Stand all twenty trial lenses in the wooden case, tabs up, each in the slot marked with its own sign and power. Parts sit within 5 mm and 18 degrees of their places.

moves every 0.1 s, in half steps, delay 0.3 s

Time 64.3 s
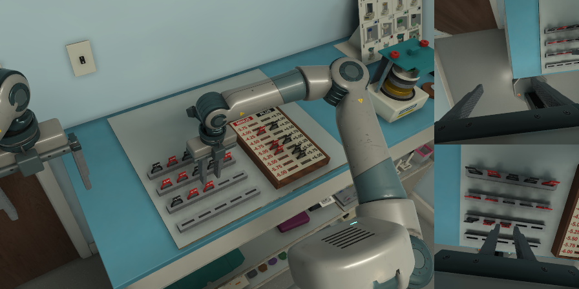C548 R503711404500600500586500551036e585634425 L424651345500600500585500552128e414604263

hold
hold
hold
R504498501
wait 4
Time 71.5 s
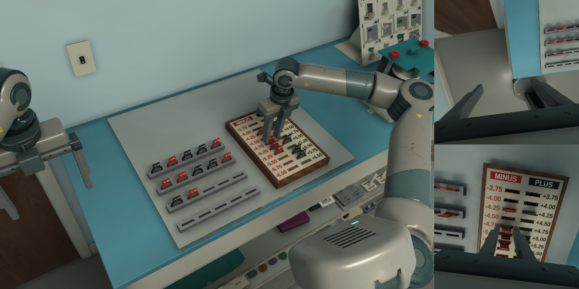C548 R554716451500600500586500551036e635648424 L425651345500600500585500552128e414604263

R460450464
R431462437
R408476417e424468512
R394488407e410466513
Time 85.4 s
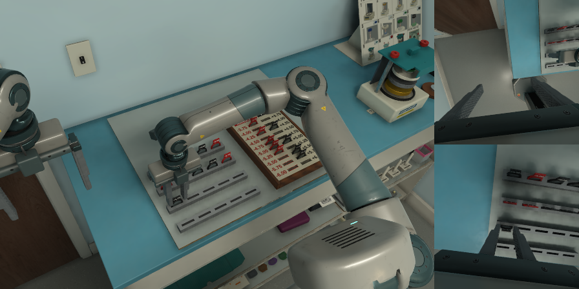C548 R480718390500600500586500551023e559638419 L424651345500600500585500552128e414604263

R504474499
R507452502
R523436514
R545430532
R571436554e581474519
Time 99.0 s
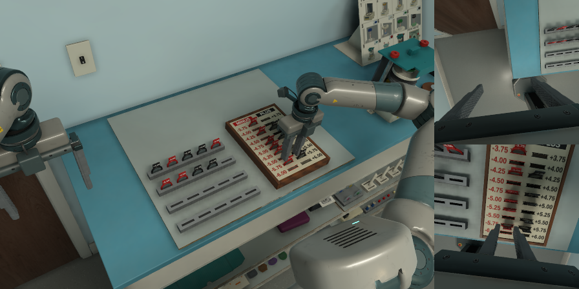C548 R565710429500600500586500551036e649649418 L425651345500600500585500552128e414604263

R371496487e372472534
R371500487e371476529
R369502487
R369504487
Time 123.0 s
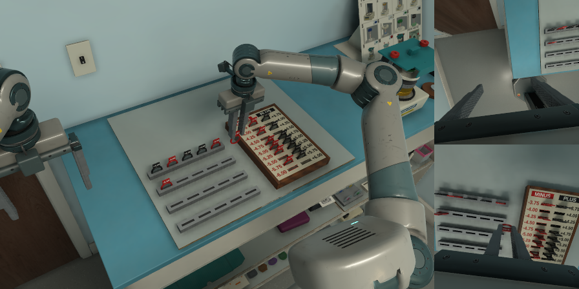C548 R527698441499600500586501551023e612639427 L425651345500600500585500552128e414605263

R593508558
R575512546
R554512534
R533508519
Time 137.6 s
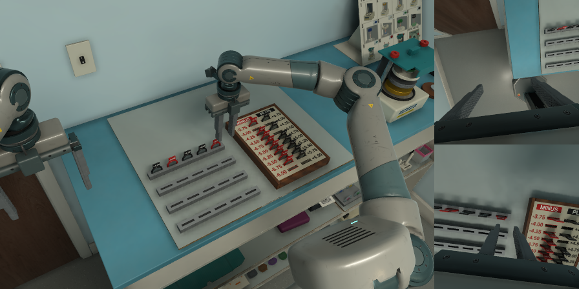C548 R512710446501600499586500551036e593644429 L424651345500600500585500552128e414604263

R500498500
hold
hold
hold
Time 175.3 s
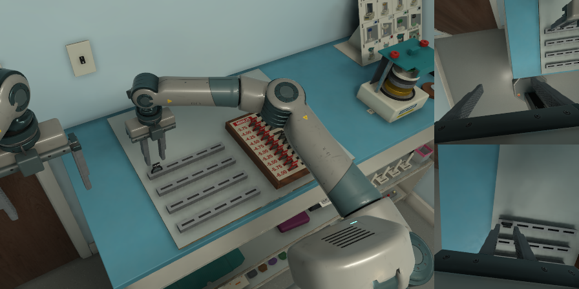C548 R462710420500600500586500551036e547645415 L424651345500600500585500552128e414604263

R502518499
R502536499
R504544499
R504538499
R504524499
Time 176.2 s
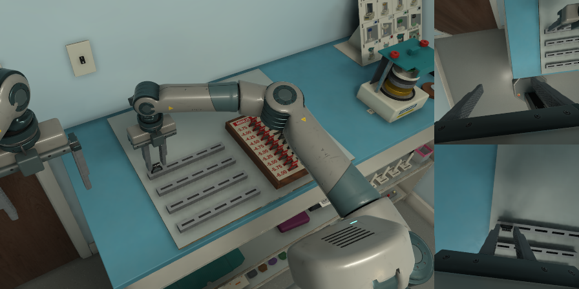C548 R462717420500600500586500551036e547649416 L424651345500600500585500552128e414604263

hold
hold
hold
R504494499
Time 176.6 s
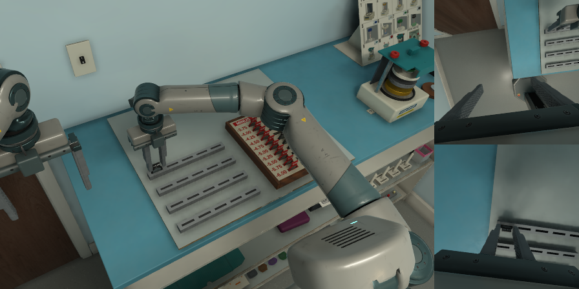C548 R462718420500600500586500551023e547649416 L424651345500600500585500552128e414604263

R504474499
R506452500
R526434509
R553430522e543460512
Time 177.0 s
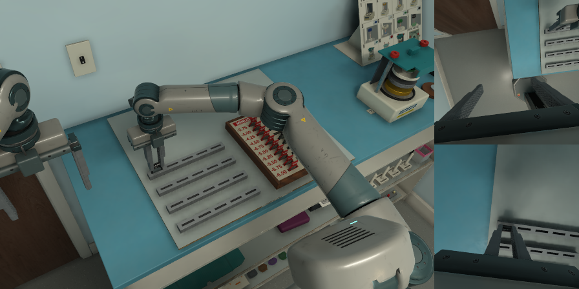C548 R462717420500600500586500551023e547648416 L424651345500600500585500552128e414604263

R586438535e575462527
R610448546e596468536
R624460552
R629466555
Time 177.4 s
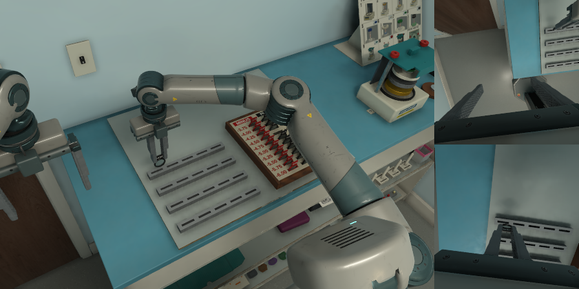C548 R468707423500600500586500551023e554642418 L424651345500600500585500552128e414604263

R631474554
R633478554
R634482556
R634484556e620502518
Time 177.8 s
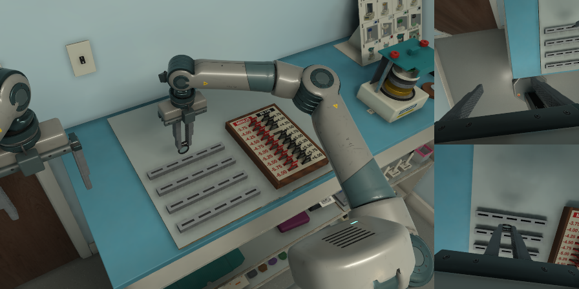C548 R488701431499600500586500551023e573639424 L424651345500600500585500552128e414604263

R634488556e617504513
R636490555e615504507
R636494555e614510503
R634494556e611516500
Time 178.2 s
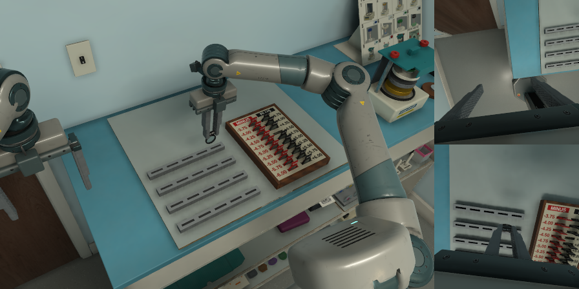C548 R509699440499600500586500551023e593639427 L424651345500600500585500552128e414604263

R634496556e608520497
R634498556e604518492
R634502556
R631504554
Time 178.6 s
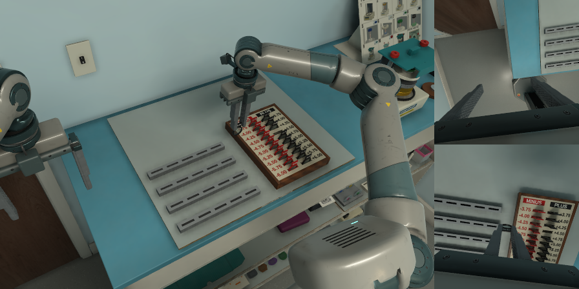C548 R530698450499600500586500551023e612641427 L425651345500600500585500552128e414604263

R622506551
R608508545
R586508535
R564508525
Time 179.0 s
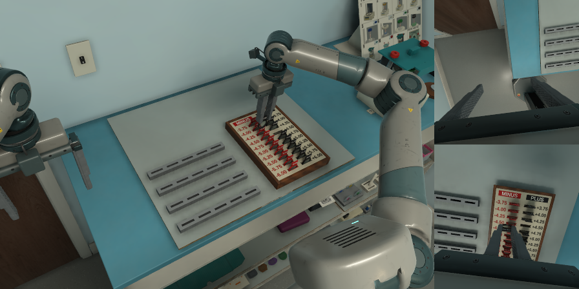C548 R551699458499600500586501551023e629644425 L425651345500600500585500552128e414604263

R539504513
hold
hold
R502498499
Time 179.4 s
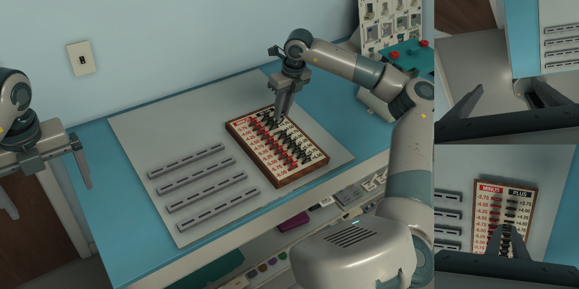C548 R563700464500600500586500551023e637647423 L425651345500600500585500552128e414604263

hold
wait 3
R499498496
hold
R497498497
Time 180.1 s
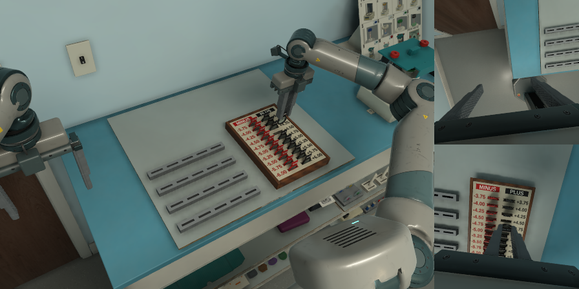C548 R563700464500600500586500551023e637648423 L425651345500600500585500552128e414604263

R499498496
hold
hold
hold
R499522498e500502500
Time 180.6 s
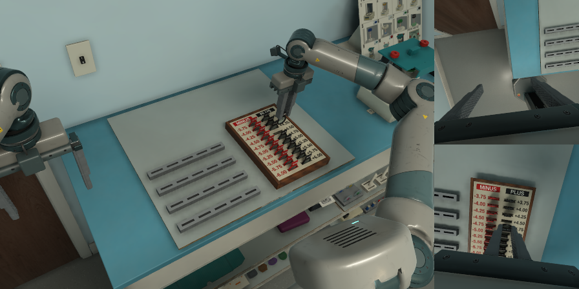C548 R563700464500600500586500551023e637647423 L425651345500600500585500552128e414604263

R499544498
R501556498
R501552498
R501546498
R501540498
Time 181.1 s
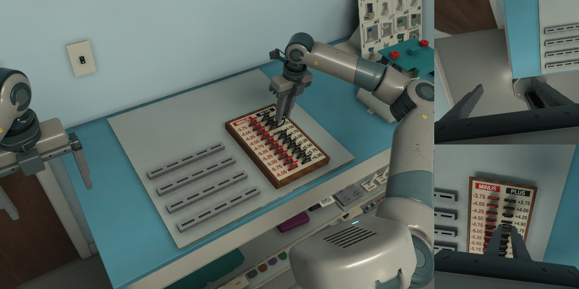C548 R563706464500600500586500551023e637649423 L425651345500600500585500552128e414604263

R501536498
R499530498
R499520498
hold
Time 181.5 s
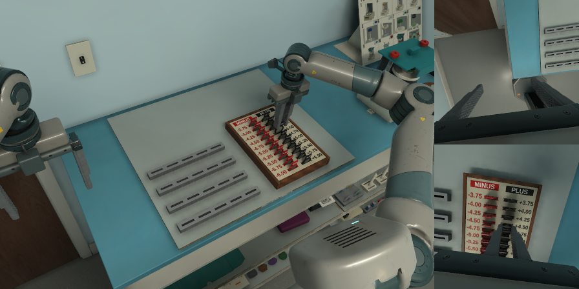C548 R563713464500600500586500551023e638652424 L425651345500600500585500552128e414604263

hold
hold
R501498498500500500513
hold
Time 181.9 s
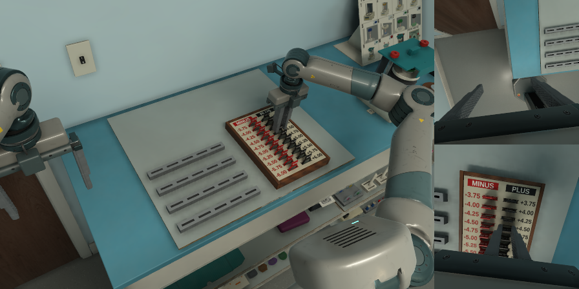C548 R563716464500600500586500551023e638653424 L425651345500600500585500552128e414604263

hold
hold
R499494498
R499474498
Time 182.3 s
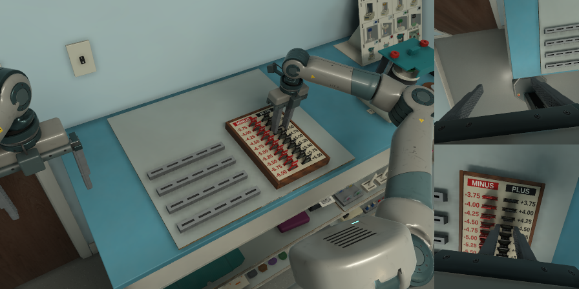C548 R563716464500600500586500551036e638653424 L425651345500600500585500552128e414604263

R499450498
R503426495
R507412488
R514398477e503458489
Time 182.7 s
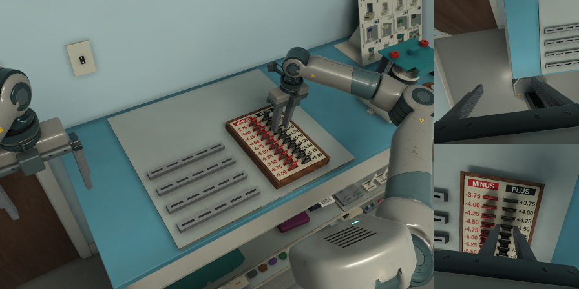C548 R563713464500600500586500551036e638652424 L425651345500600500585500552128e414604263

R519394467500500500540e510454484
R524398461500500500540
R523410460500500500540
R519426467500500500540
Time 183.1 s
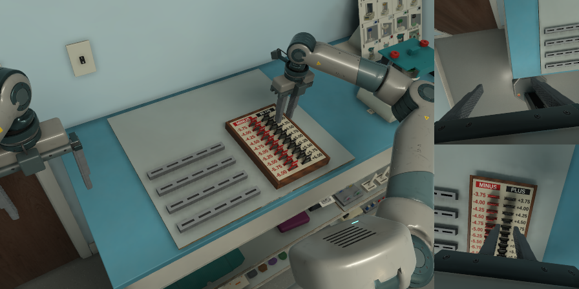C548 R565698461500600500586500551038e639646422 L425651345500600500585500552128e414604263

R513444475500500500540
R508466485499500498520
hold
R503492495
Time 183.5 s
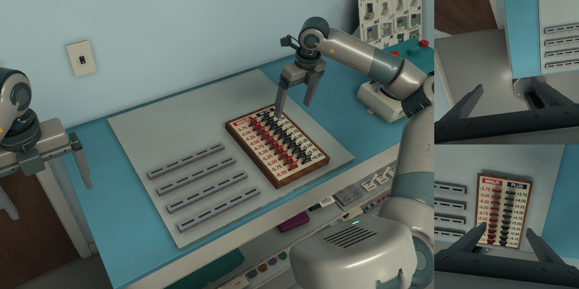C548 R568685456499600500586500551128e642641420 L425651345500600500585500552128e414604263

hold
hold
hold
hold
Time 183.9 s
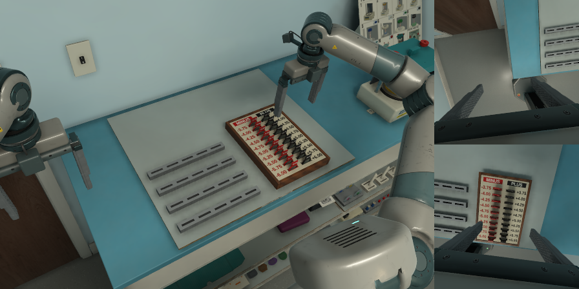C548 R568683455500600500586500551128e641641419 L425651345500600500585500552128e414604263

R499498498
hold
hold
hold
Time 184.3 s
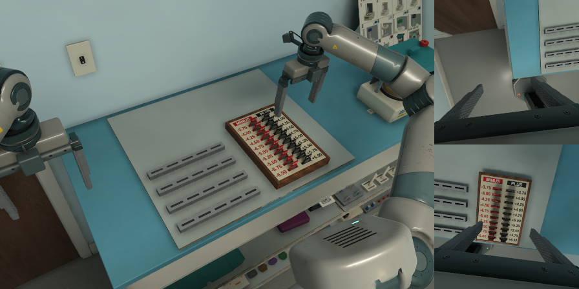C548 R568683455500600500586500551128e641640419 L425651345500600500585500552128e414604263

hold
hold
hold
hold
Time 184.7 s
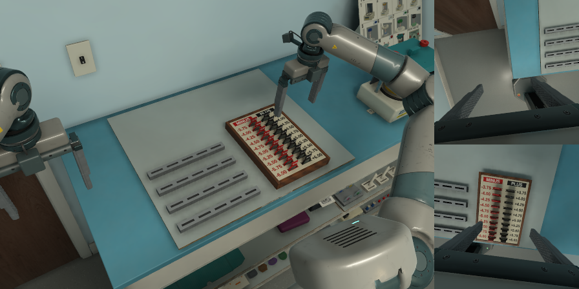C548 R568683455500600500586500551128e641640419 L425651345500600500585500552128e414604263

done
